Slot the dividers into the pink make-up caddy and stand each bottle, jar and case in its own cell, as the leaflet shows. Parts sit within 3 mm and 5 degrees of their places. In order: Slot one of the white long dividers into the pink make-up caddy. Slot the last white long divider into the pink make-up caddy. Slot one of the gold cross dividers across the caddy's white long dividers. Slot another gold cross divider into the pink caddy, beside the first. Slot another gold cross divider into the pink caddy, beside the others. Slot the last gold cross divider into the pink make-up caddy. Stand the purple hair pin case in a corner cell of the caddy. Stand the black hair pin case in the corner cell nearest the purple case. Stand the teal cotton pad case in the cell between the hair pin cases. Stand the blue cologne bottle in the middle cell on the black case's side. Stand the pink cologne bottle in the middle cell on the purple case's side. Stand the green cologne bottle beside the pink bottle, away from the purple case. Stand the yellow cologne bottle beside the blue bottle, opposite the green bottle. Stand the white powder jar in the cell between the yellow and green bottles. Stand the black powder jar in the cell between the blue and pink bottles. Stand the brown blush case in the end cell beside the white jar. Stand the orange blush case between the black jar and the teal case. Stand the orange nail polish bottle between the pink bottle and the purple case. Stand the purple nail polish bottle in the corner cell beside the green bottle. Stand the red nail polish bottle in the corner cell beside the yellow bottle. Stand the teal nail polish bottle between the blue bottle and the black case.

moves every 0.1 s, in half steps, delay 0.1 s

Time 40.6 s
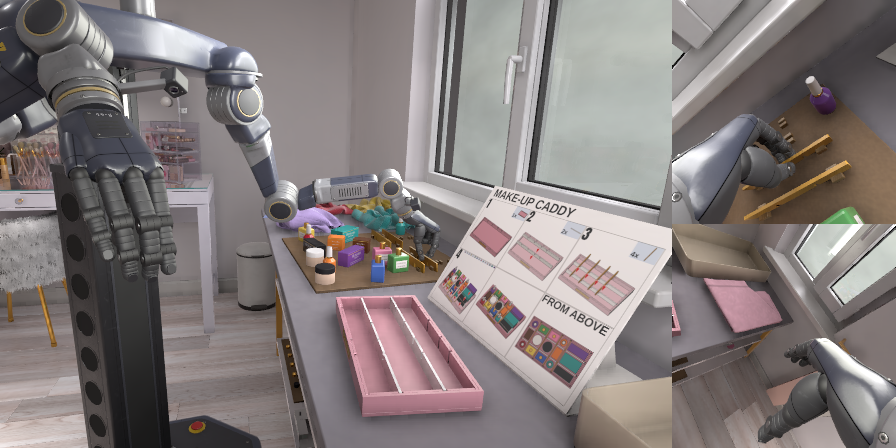C514 R451534353500600500568500427096t515488623i521606624m504606625r487607622l472604602e367522352 L565594540500600500404500471001t515462624i524446626m507446625r490460565l479461559e463557541

L498496501i498508497r500500497
L498488501r500500497l501499497
L498474501r500500497
L497456499t502489496r500500497l500500498e510488515
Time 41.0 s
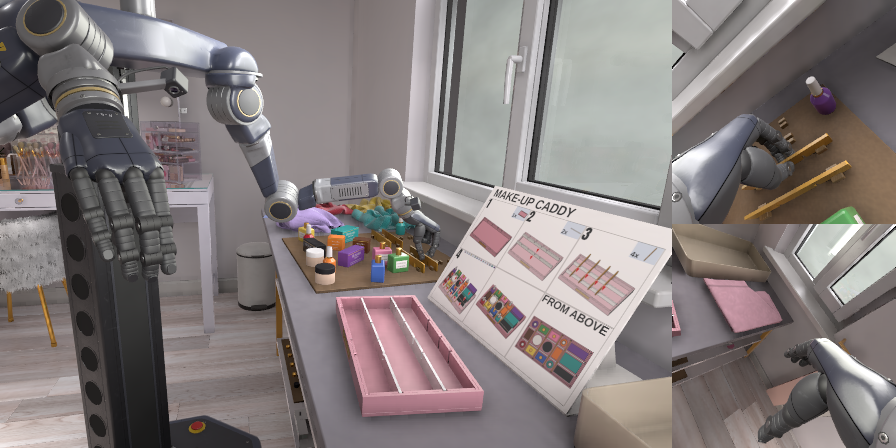C514 R451534353500600500568500427096t515488623i521606624m504606625r487607622l472604602e367522352 L566593540500600500404500471000t515460624i524446626m506446625r490460561l479461556e464557541

L497440495500502500500r500499497l500500498
L491436482500508500500
L483442462500516500500
L470458437500526500500r499499498l500499499
